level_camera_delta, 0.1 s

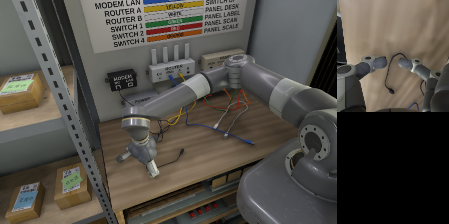R -114 675 550, 2 99 13, -54 -10 84, 21, tips 0 -24 158, 30 123 159, 0 21 160, -30 124 157. Base. Camera 711, -2 59 81, 100 4 0

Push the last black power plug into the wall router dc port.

R509475508500503500499t500500500i500502498m500500500r500500500 B500500500
